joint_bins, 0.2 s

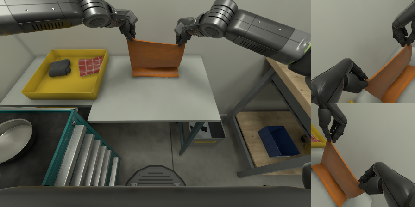R joints 90 39 -83 98 52 -56 49, 601 -101 211, 29 10 -95, 89 33 30, 0, tips 14 42 125, 21 51 126, 4 50 125, -13 47 122, -28 49 109. L joints 112 35 -111 94 62 -41 58, 616 100 231, 28 -10 -95, -90 32 -30, 0, tips 15 -37 125, 20 -50 126, 5 -47 125, -12 -47 122, -28 -49 109. Torso joints 333. Base. Head 0 55. Camera 73 0 533, 56 0 -83, 0 -100 0

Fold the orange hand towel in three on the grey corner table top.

123 139 128 158 116 118 146 1 128 128 128 128 128 128 128 128 128 128 128 128 128 128 128 127 142 131 162 106 114 152 0 128 128 128 128 128 128 128 128 128 128 128 128 128 128 128 128 128 128 128 128 128
